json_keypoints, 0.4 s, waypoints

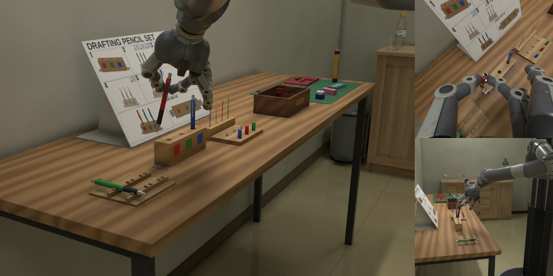R 506 -257 191, 31 -62 -72, -95 -25 -19, 5, tips 0 -16 175, 30 95 176, 0 13 178, -30 95 176. Base. Camera 361 893 417, 5 -96 -29, -100 -5 1
{"arm": {"points": [469.0, -182.8, 277.7, 518.4, -254.0, 193.7, 494.4, -260.3, 188.7], "thumb": [0.0, -15.6, 175.4], "index": [30.3, 95.3, 176.3], "middle": [0.0, 13.0, 177.7], "ring": [-30.3, 94.5, 176.0]}, "base": [0.0, 0.0, 0.000]}

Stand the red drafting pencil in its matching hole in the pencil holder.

{"arm": {"points": [469.5, -191.9, 261.2, 512.2, -270.0, 180.1, 494.2, -278.6, 181.4], "thumb": [0.0, -8.5, 172.5], "index": [30.3, 95.6, 176.1], "middle": [0.0, 1.7, 172.8], "ring": [-30.3, 94.6, 175.9]}, "base": [0.4, 0.0, 0.000]}
